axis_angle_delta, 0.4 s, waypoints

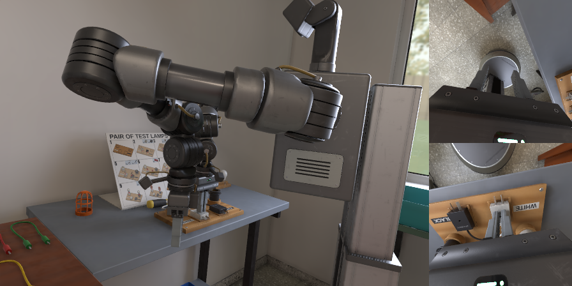R 382 -84 51, 0 0 -100, 36 93 0, 6. L 336 213 83, 0 0 -100, 35 -94 0, 50. Base. Camera 63 834 403, 30 -95 -12, -95 -31 9

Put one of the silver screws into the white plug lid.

right position: 0.2 0.1 -0.1; rotation: 0.00 0.00 -1.00 54.0; gripper: 0.0
left position: 0.0 0.0 0.0; rotation: 0.23 0.54 -0.81 0.6
base: 0.0 0.0 0.0
